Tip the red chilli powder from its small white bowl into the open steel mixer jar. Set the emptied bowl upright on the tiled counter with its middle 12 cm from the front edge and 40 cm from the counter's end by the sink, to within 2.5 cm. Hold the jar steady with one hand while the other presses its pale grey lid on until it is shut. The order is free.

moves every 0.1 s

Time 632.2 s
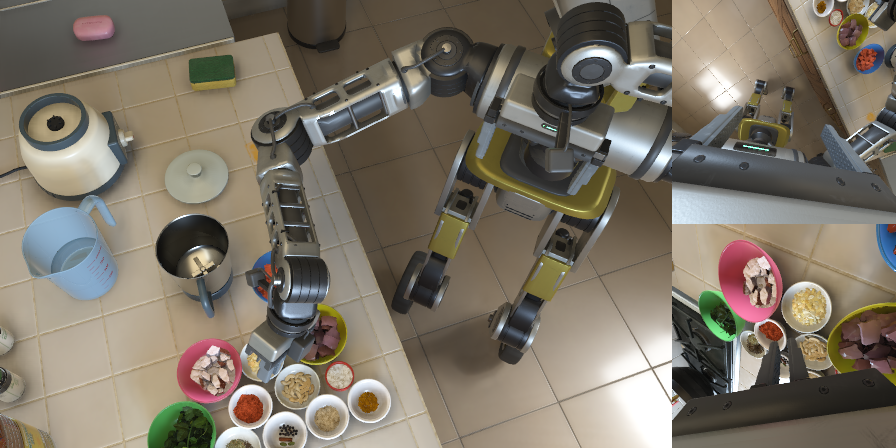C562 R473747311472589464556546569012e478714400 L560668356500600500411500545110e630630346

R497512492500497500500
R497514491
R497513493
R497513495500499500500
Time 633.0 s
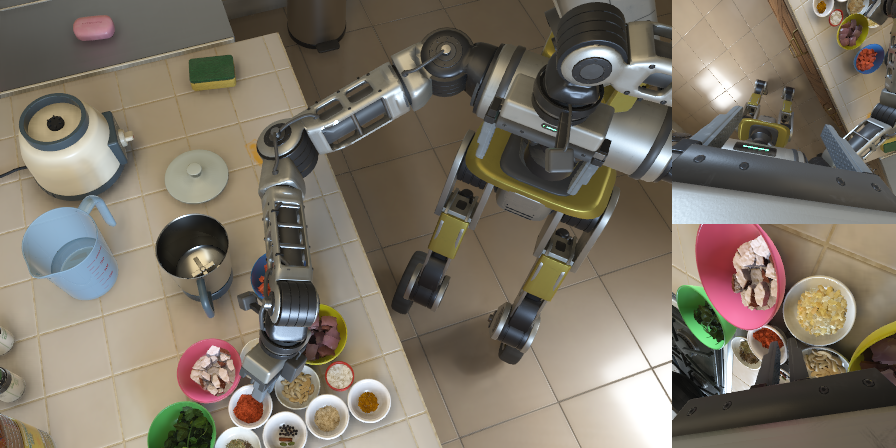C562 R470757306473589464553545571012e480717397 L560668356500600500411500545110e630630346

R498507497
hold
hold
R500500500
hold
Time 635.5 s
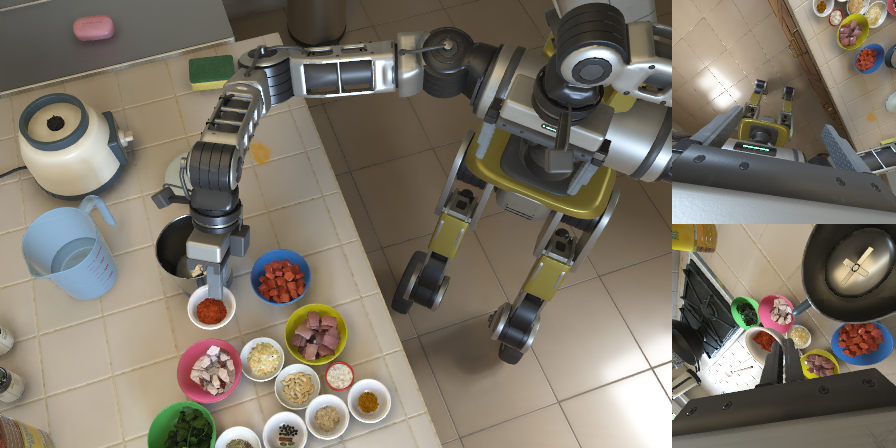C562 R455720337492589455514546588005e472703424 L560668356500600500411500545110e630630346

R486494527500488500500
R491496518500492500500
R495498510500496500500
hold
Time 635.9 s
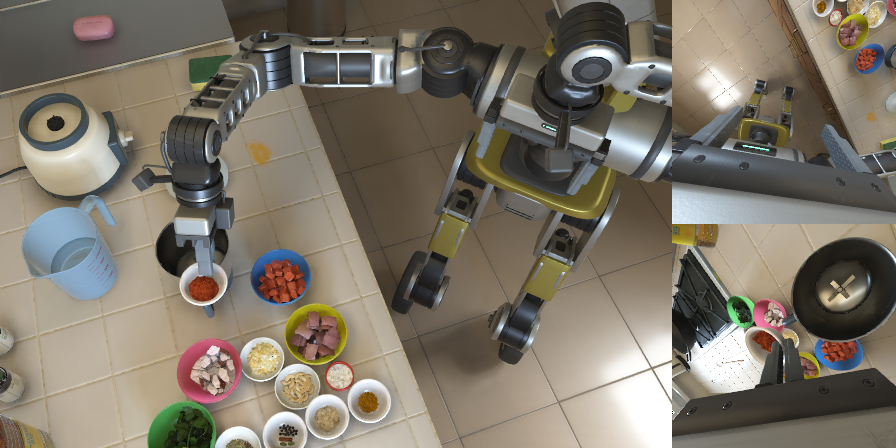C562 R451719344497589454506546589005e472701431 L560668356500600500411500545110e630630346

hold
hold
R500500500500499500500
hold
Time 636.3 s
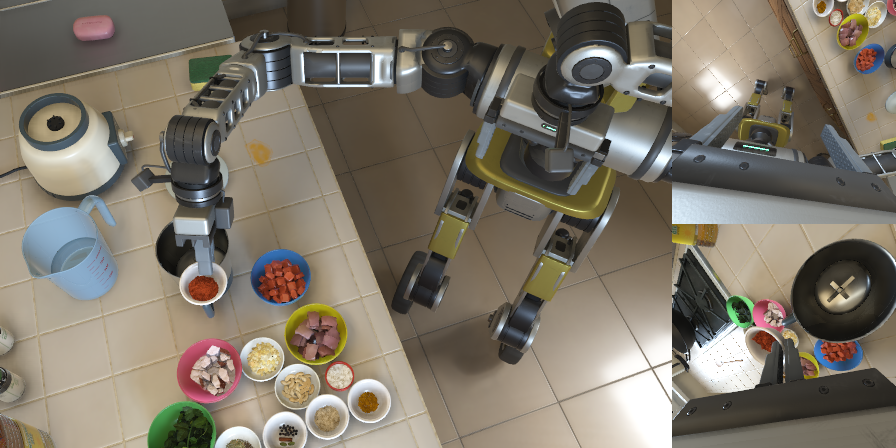C562 R451719344497589454505546589005e472701432 L560668356500600500411500545110e630630346

R500500500500500500500
hold
hold
R495499508502500504490
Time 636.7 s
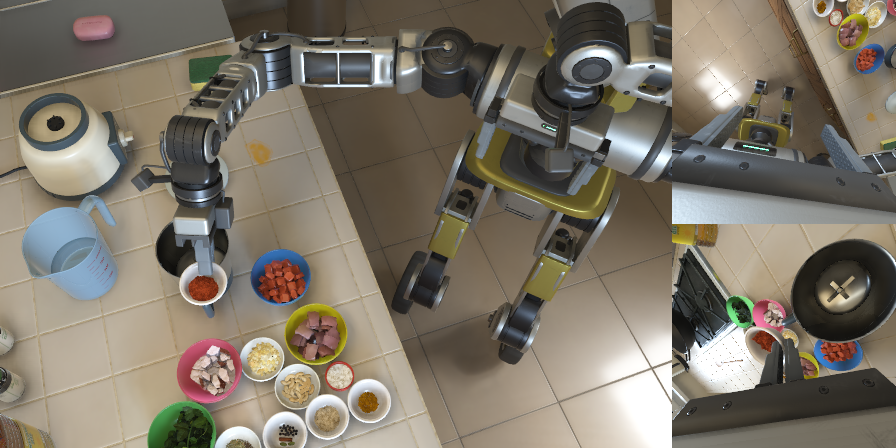C562 R451719344497589454505546589005e472701431 L560668356500600500411500545110e630630346

R489499516504500508500
R482498525505500513500
R478498530506500516500
R476497532507500517500
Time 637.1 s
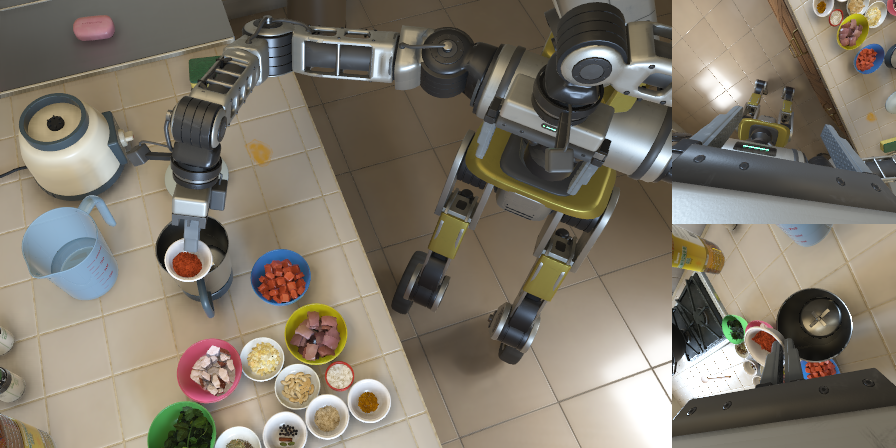C562 R443718355479590462496539592004e472700438 L560668356500600500411500545110e630630346

R476497532508500517500
R479497530508500517500
R482496526507500517500
R486496520507500517500
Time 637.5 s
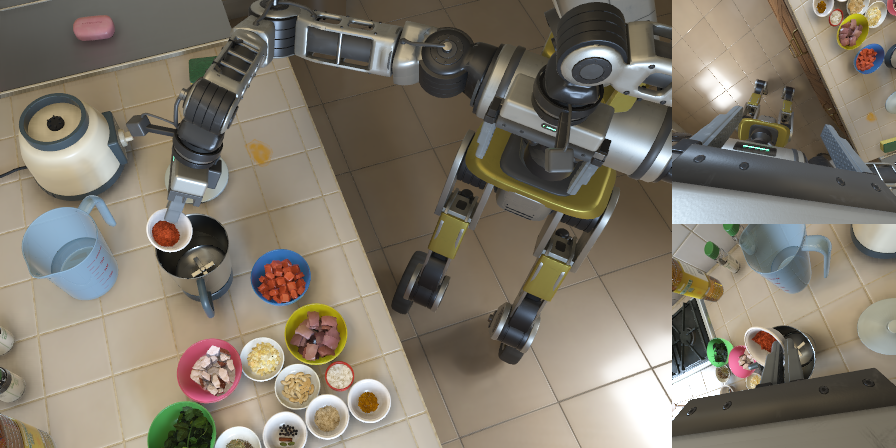C562 R435717367457585471488526596004e474698447 L560668356500600500411500545110e630630346

R491497514507500517500
R496498507508500517500
R500498502508500518500
R502497499507500518500
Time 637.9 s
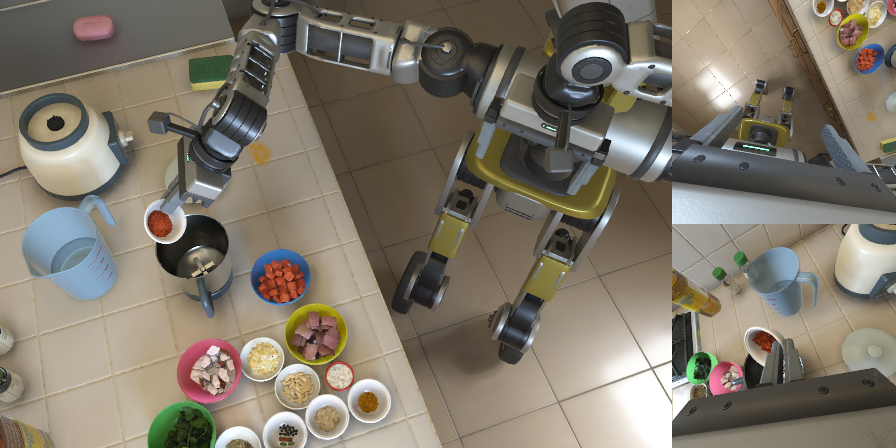C562 R433716370436574481483511598004e475697449 L560668356500600500411500545110e630630346

R503497499507500517500
R504497498507500517500
R504496498507500517500
R505496498507500517500
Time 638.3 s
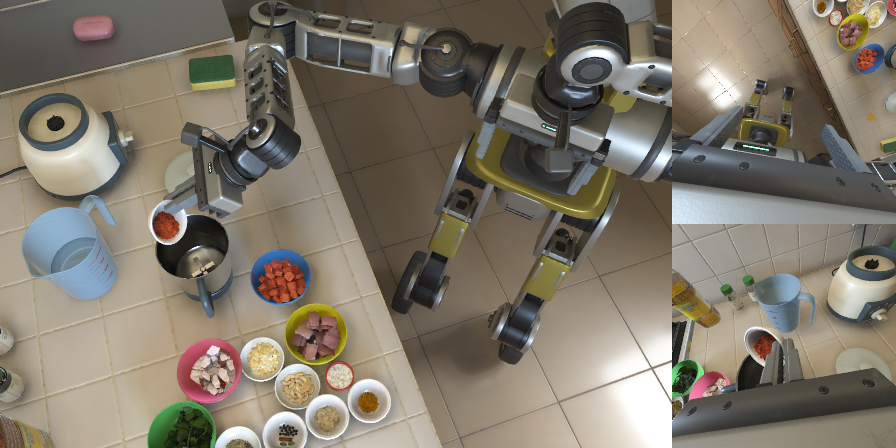C562 R435714369419557487482496598004e474699447 L560668356500600500411500545110e630630346

R505496498508501517500
R505497497508501517500
R506496497507500517500
R506496498507499517500
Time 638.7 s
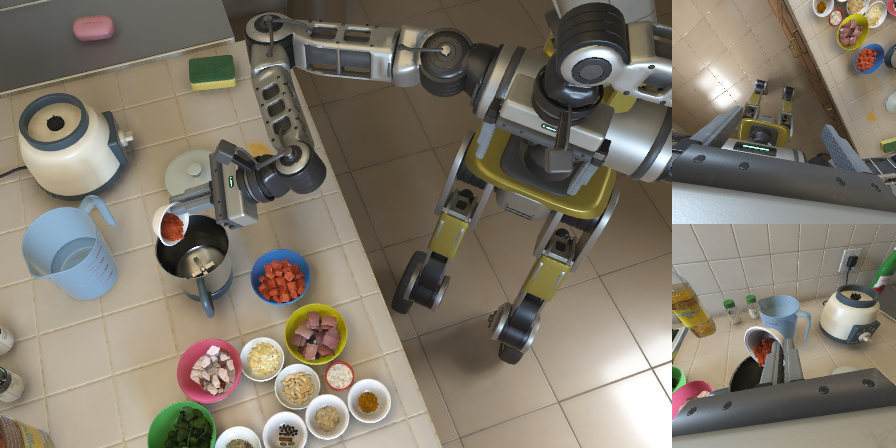C562 R437713368407536493485481597004e473702442 L560668356500600500411500545110e630630346

R506496498507500517500
R507496497507500518500
R507496496507500518500
R507495497507500517500
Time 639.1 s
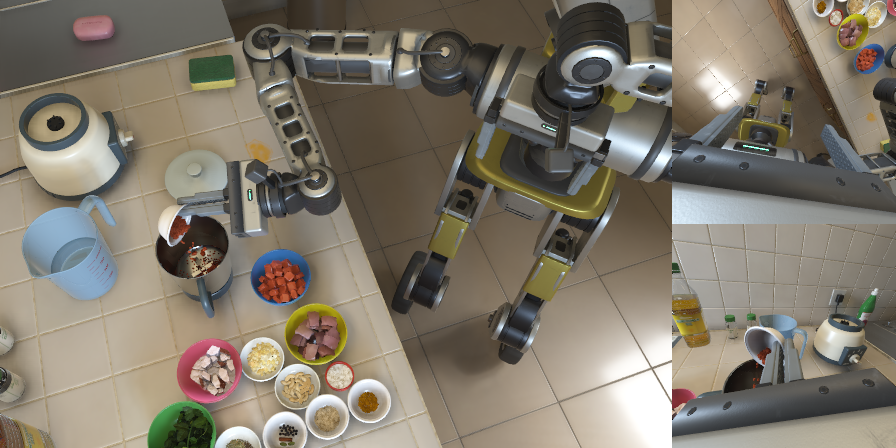C562 R440711367401512496492468594004e473705439 L560668356500600500411500545110e630630346

R508495497507500517500e499503492
R508495497508500517500
R508494496508500518500
R508495496507500517500
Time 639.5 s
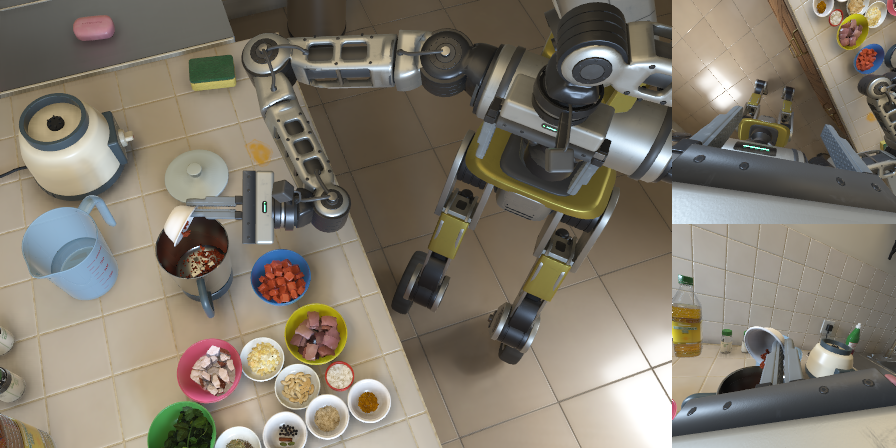C562 R444709365401487495502456590004e473707435 L560668356500600500411500545110e630630346

R508495497507500517500
R507495497507500517500
R507495497507500517500
R507496497506500514500
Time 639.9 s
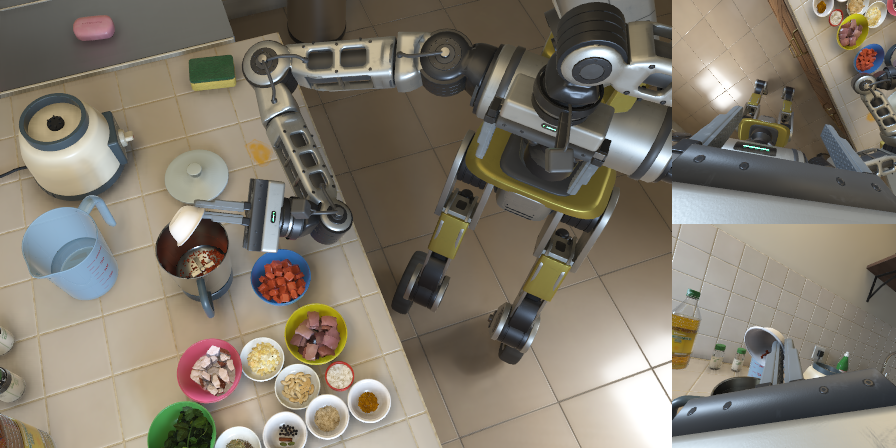C562 R447707364407464493513449585004e473709434 L560668356500600500411500545110e630630346

R505497498504500510500
R503498499502500506500
hold
hold
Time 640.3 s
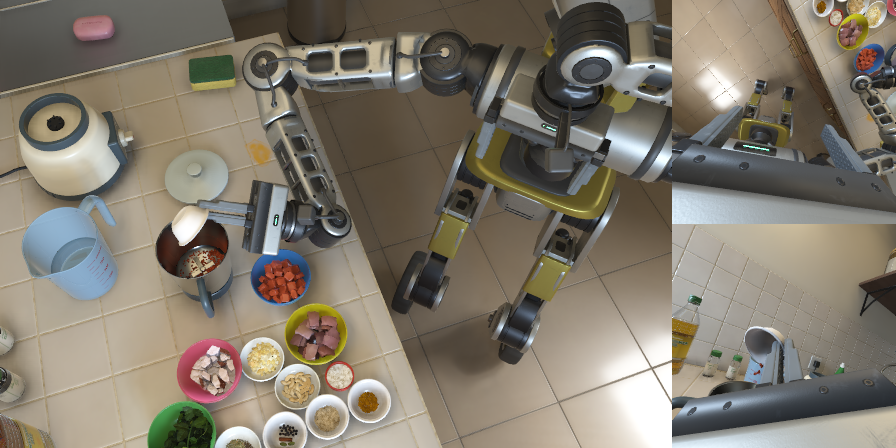C562 R448706364410457492517448583004e473710433 L560668356500600500411500545110e630630346

hold
hold
hold
hold
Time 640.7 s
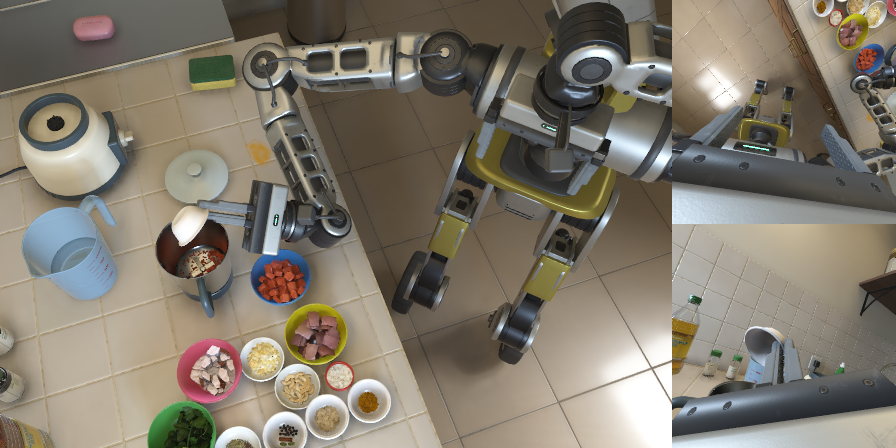C562 R448706364410457492517448584004e473710433 L560668356500600500411500545110e630630346

hold
R498500501498500496500
R496501501496500491500
R494502502494500486500
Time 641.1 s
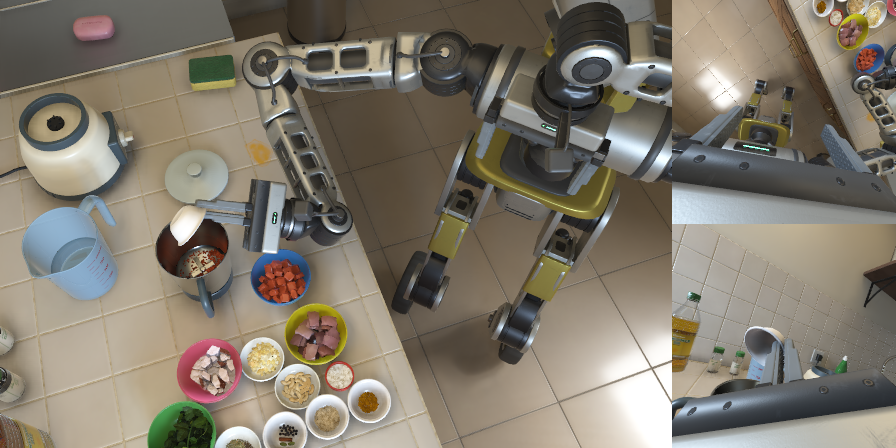C562 R447706364406465493513450586004e473710433 L560668356500600500411500545110e630630346

R493503503493500483500
R493503503493500482500
R493504503493500482500
R492505504492500482500
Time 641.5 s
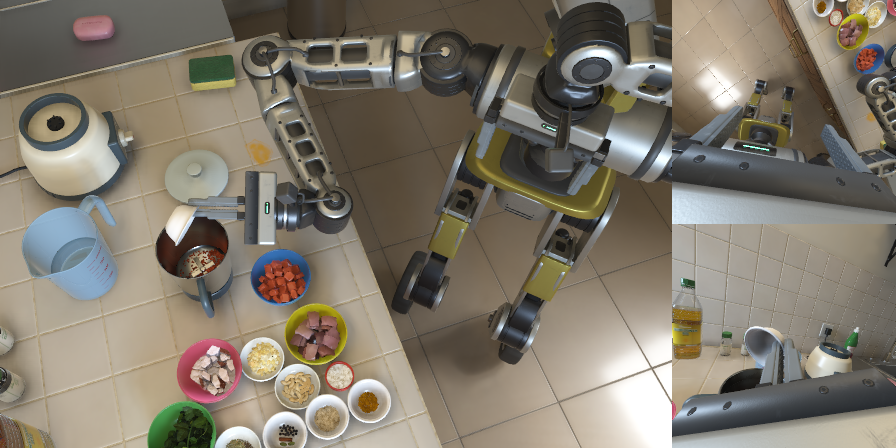C562 R444708365401490496500458591004e473708435 L560668356500600500411500545110e630630346

R491505504492500482500
R491505504492500482500
R491505504492500482500
R492505504492500482500
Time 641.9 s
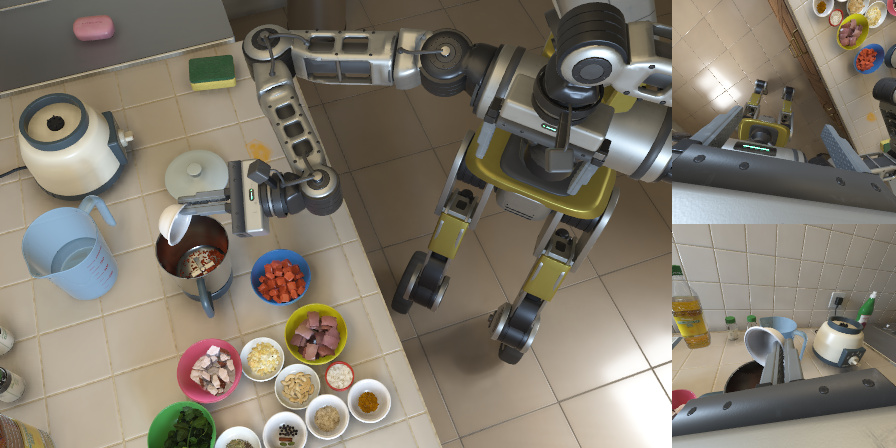C562 R440710367402517495490470595004e473705438 L560668356500600500411500545110e630630346

R493505503493500482500
R493505503493500482500
R493504503492500482500
R493504503492500482500
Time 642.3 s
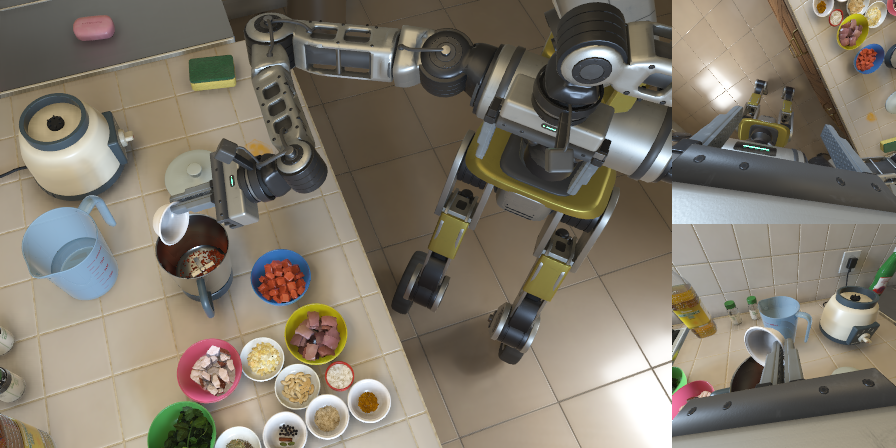C562 R437712368409541492484485598004e473702442 L560668356500600500411500545110e630630346

R494504503492500482500
R495504503493500482500
R496504503493500483500
R500504504492500483500
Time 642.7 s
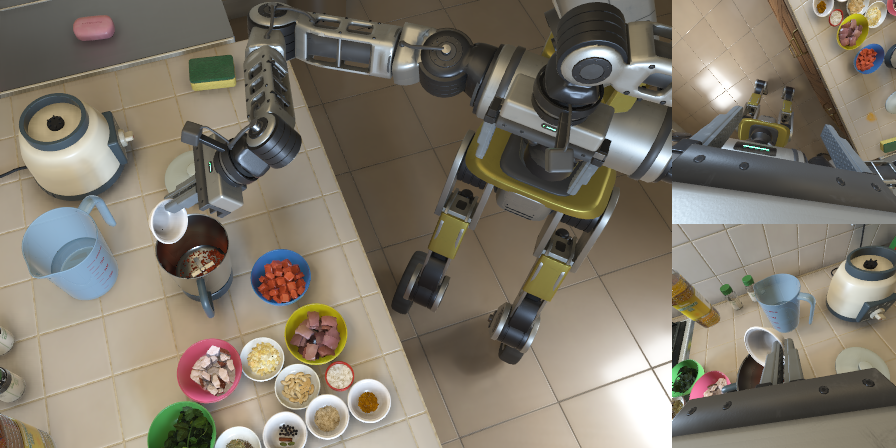C562 R435714370423562486482500598004e474699446 L560668356500600500411500545110e630630346

R504505507492500482500
R509505510492500482500
R514505513492500482500
R519506515493500482500
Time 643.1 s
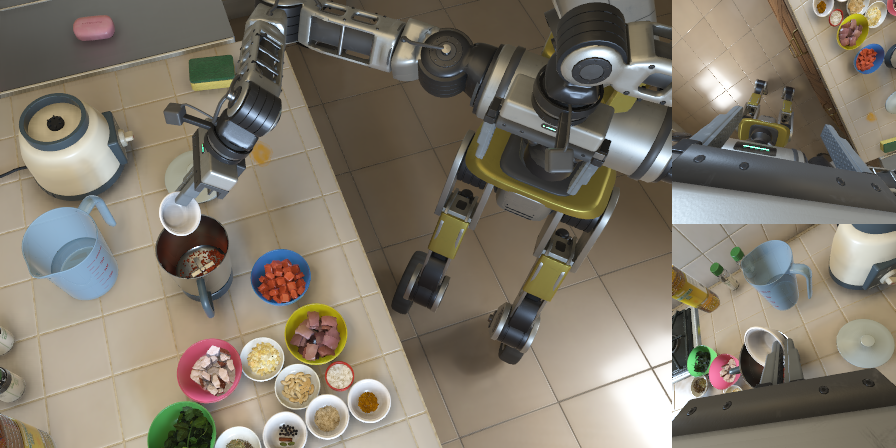C562 R439716374442578478485517597004e477696454 L560668356500600500411500545110e630630346

R522506516493500482500
R523506517492500481500
R523506519492500481500
R525507524492500482500e522492534
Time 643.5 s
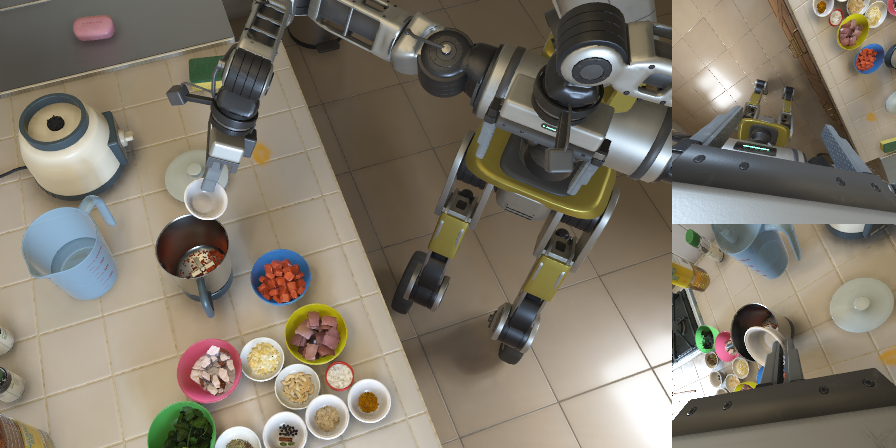C562 R449719382464588468491531595004e483691466 L560668356500600500411500545110e630630346

R527509530493499482500e528492537
R529510537493499482500e536491541
R530512542493500482500e542494541
R530518543493500484500
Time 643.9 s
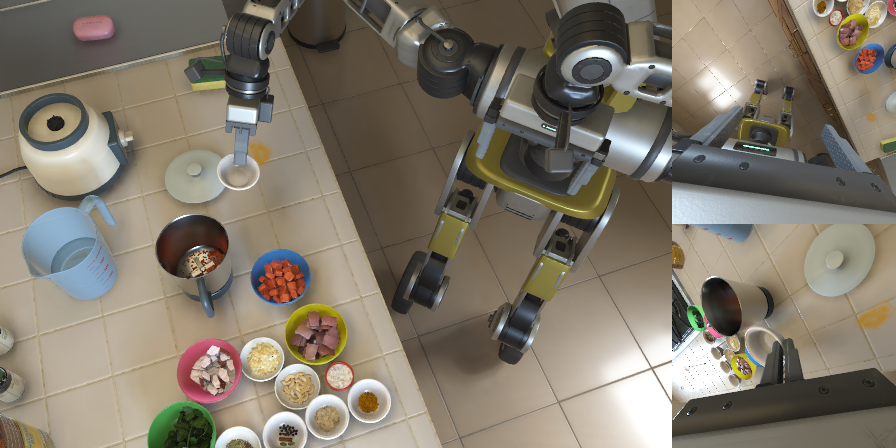C562 R462724398487590458501543591004e498688483 L560668356500600500411500545110e630630346

R527526540495500486500
R520537531497500491500
R514547522499500496500
R510553517
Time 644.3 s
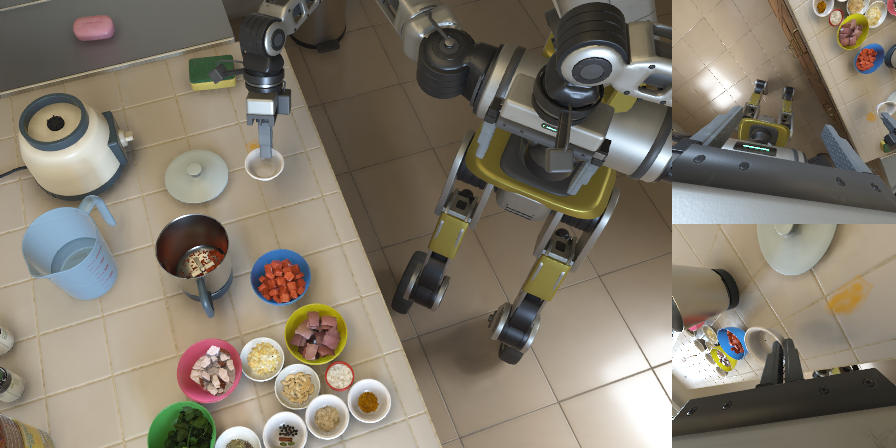C562 R470741410497589454506546588004e513689493 L560668356500600500411500545110e630630346

R508552514
R506541510e505506502
R503529505
R501518502500500500500
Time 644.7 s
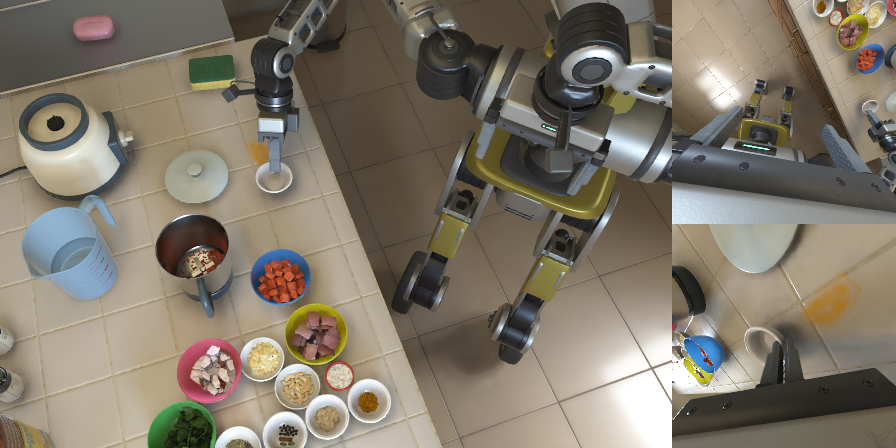C562 R472757413497589454505546589004e516691494 L560668356500600500411500545110e630631346

R500511500
hold
hold
hold
R500500500
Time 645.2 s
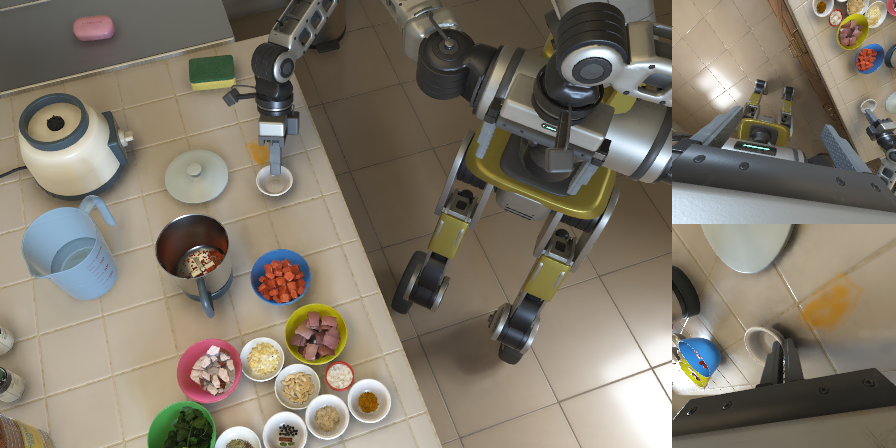C562 R472759413497589454505546589004e516691494 L560668356500600500411500545110e630631346

R500500500500500500521
hold
hold
hold
R500499501
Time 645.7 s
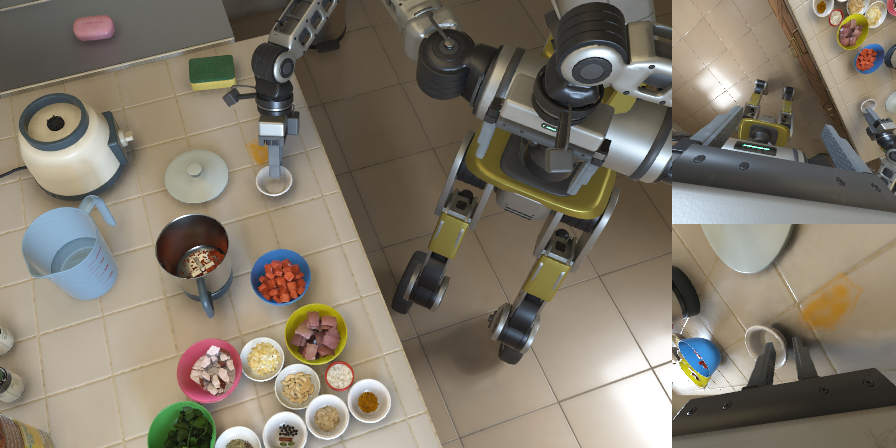C562 R472759413497589454505546589025e516691494 L560668356500600500411500545110e630631346

R500493504
R499485507
R491478509503499502500
R481476508507497505500
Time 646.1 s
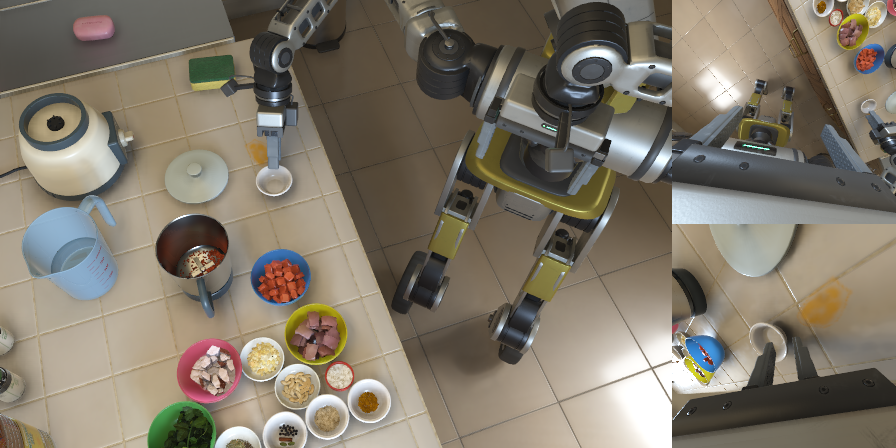C562 R470753416496589455504545589025e518690495 L560668356500600500411500545110e629631346

R469482502510496508500
R460489496513496511500
R457493493514495512500
R456493493514495512500
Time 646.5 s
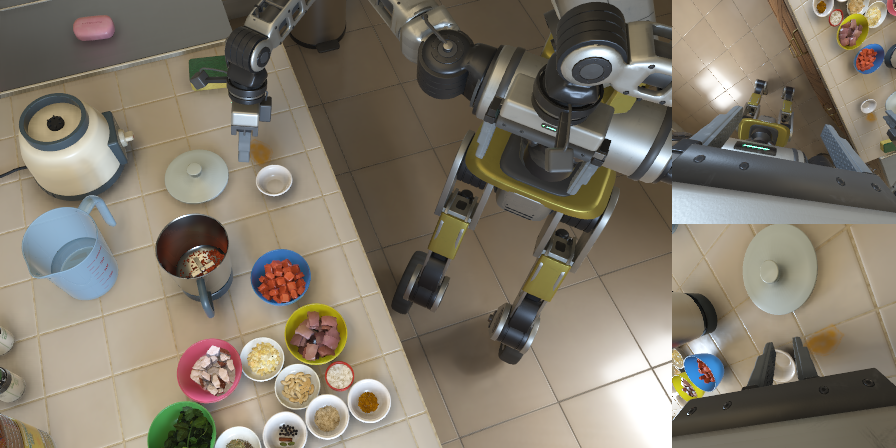C562 R455747415486595471493528596025e506686489 L560668356500600500411500545110e630631346

R456492494514495512500
R457492494514495512500
R463494494512496511500
R471495495509497508500
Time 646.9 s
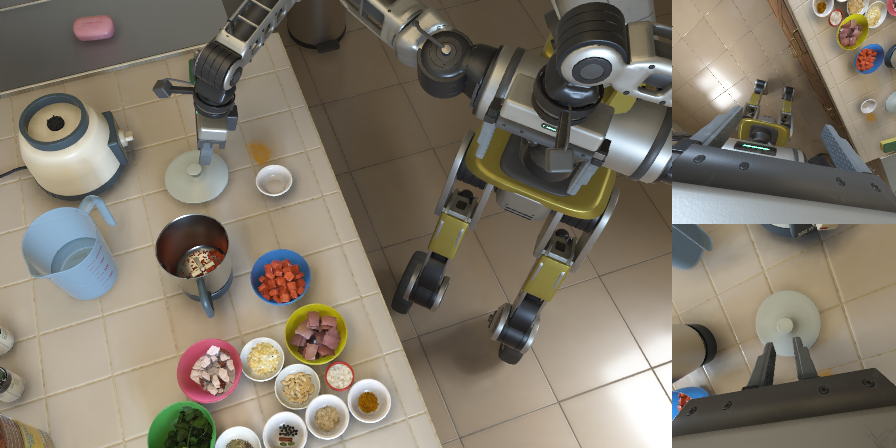C562 R437744413471595488483507598025e494687479 L560668356500600500411500545110e630631346

R482496498506498505500
R490497499503499503500
hold
R499500500500500501500
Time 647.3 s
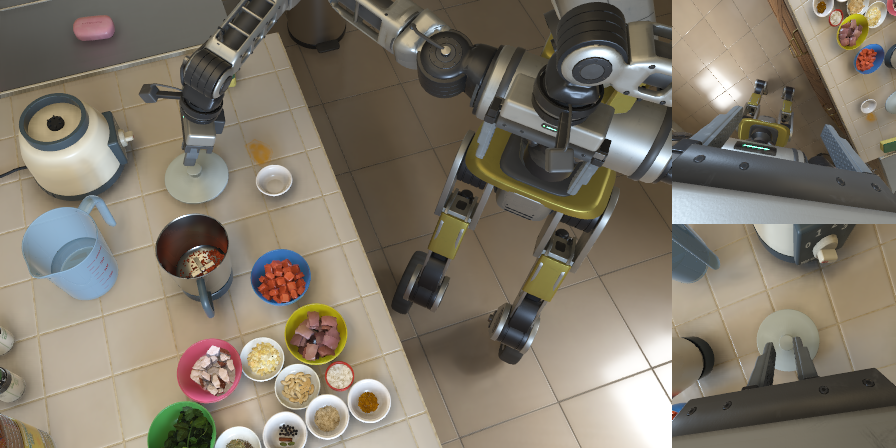C562 R432743412467594493481500598025e491687475 L560668356500600500411500545110e630631346

hold
hold
R500507500500500500527
R500514500
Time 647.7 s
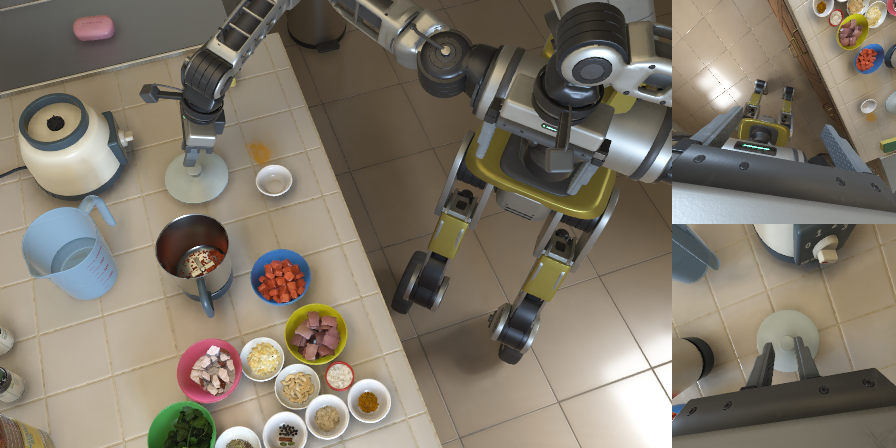C562 R432744412466594493481500598043e491687476 L560668356500600500411500545110e630631346

R500521500e498504499
R500523500
R500521499
R500517500
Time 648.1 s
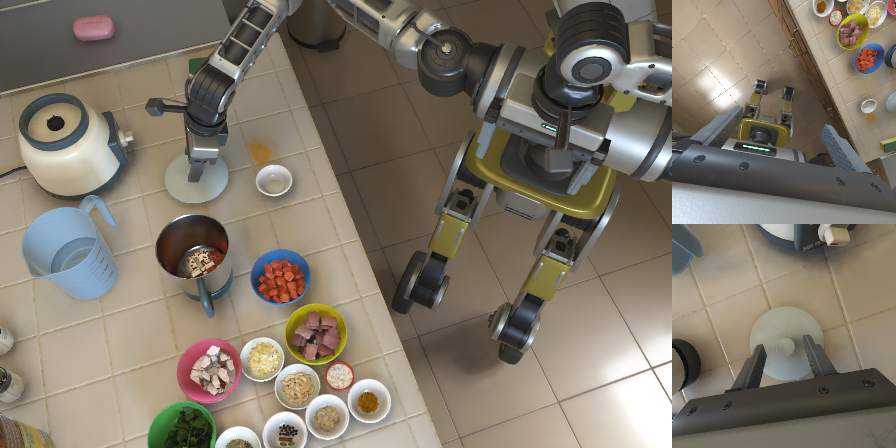C562 R432753412467594493481500598052e490688475 L560668356500600500411500545110e630630346

R500512500
R500508501
R500504500
hold
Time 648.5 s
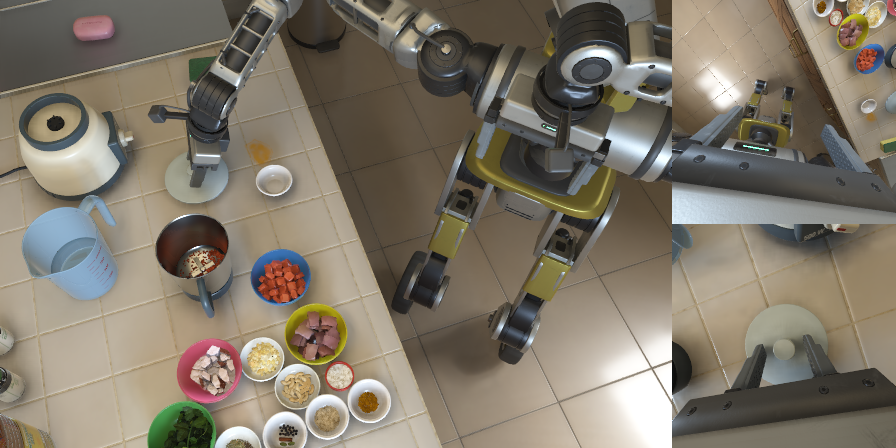C562 R432757412466594493481500598052e489688474 L560668356500600500411500545110e630630346

hold
hold
R500499500500500500460
R500499500500500500460
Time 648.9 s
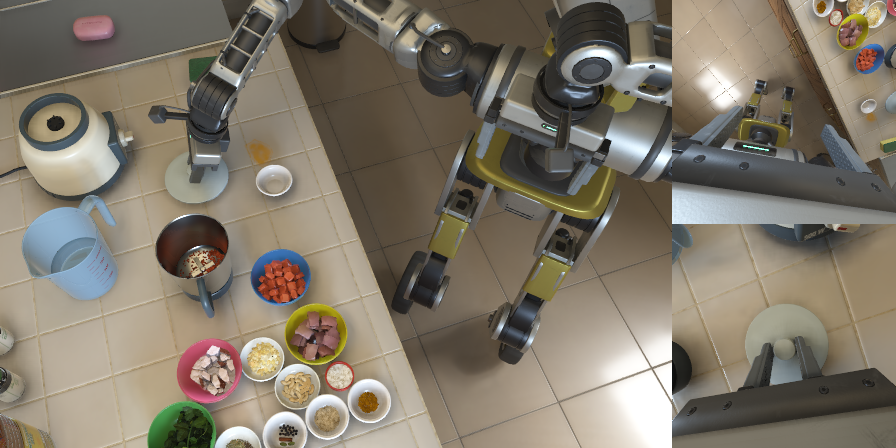C562 R432757412466594493481500598026e489688474 L560668356500600500411500545110e630630346

R500500500500500500468
hold
R500494500
R500483500
R500469500
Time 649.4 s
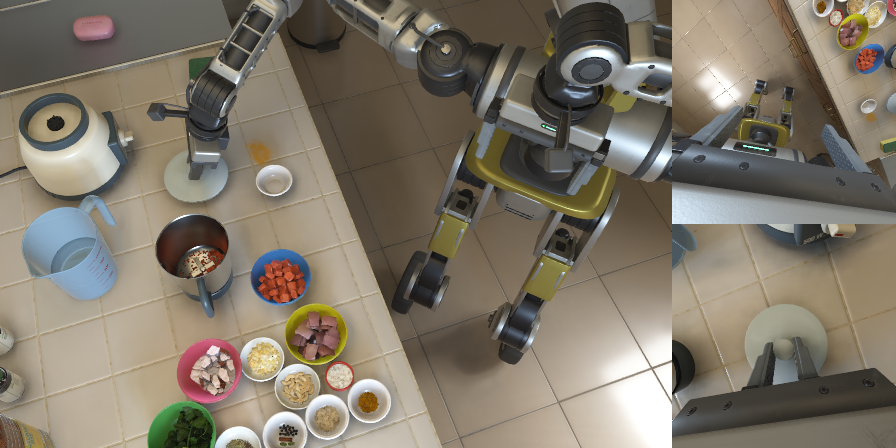C562 R432754412466594493481500598025e490688475 L560668356500600500411500545110e630630346

R500457500
R500451500
R500449499e498503498
R502451494e493507493
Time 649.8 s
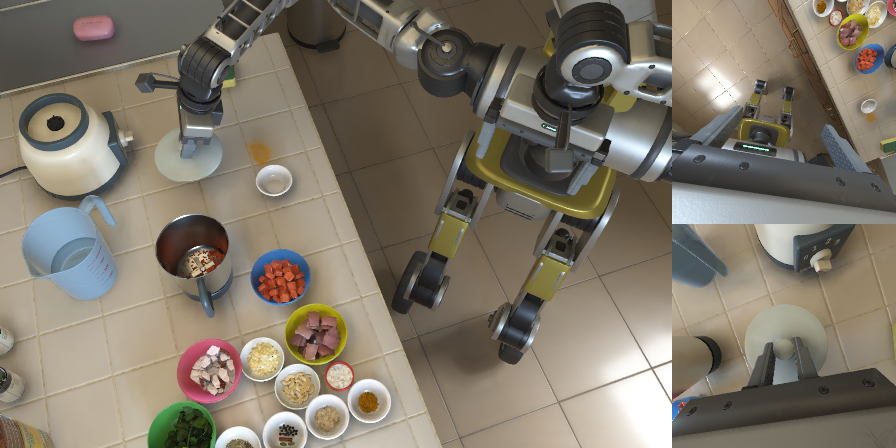C562 R432734412466594493481500598025e491688475 L560668356500600500411500545110e630630346

R506455486
R510464475500499500500
R514477464
R517489456500498500500
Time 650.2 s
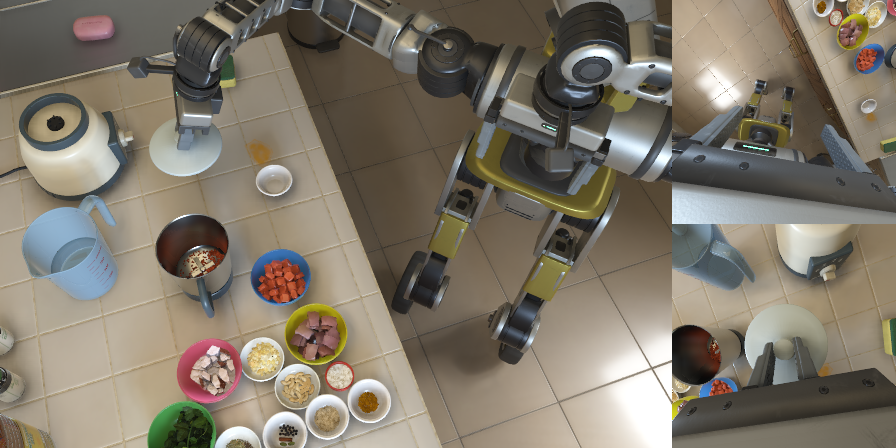C562 R436718402467594493480500598025e484691467 L560668356500600500411500545110e630630346

R519496453
R520499453500498500500
R520500453500498500500
R520501452500498500500
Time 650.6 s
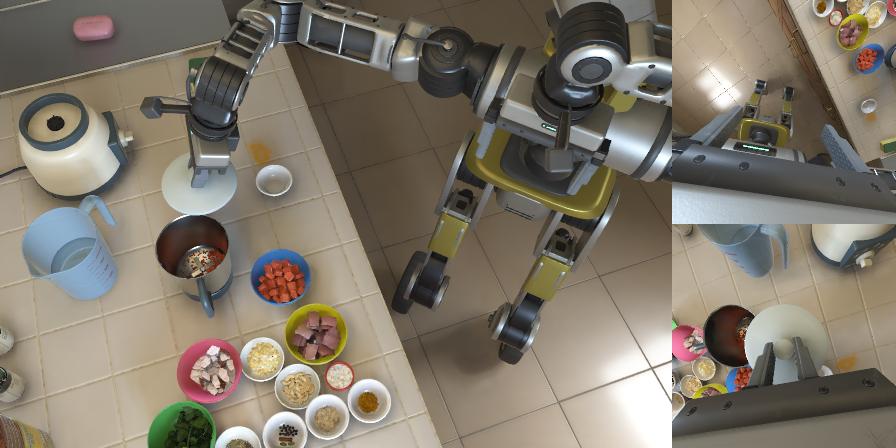C562 R444717382467594492477500597025e475696451 L560668356500600500411500545110e630630346

R519500452500498500500
R517500458
R514500468500499500500
R509500480
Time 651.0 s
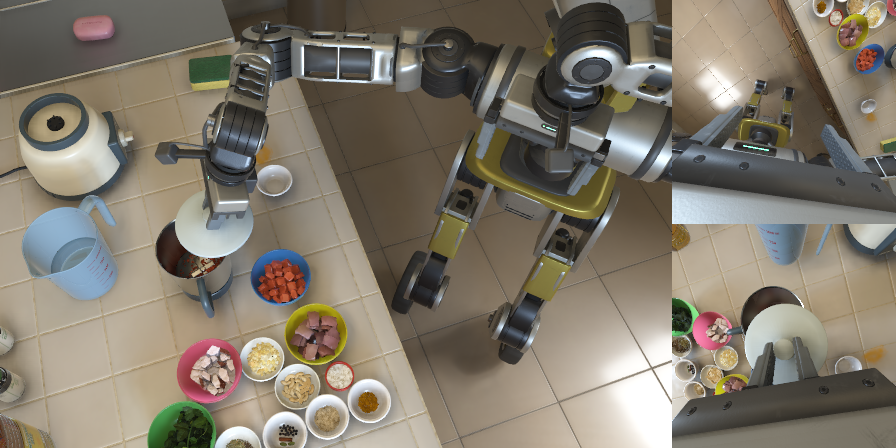C562 R452717365467594492475500597025e472699433 L560668356500600500411500545110e630630346

hold
hold
hold
R500500500
